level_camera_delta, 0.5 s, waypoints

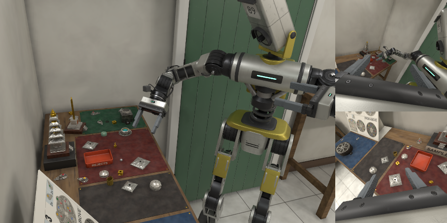R -60 587 978, -35 67 -66, -88 0 47, 76. L 359 309 742, -77 7 64, 63 -12 77, 110. Base. Camera 750, 3 46 89, 100 -6 0

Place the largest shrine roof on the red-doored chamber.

R496601490500500500499 L500500500 B500500500
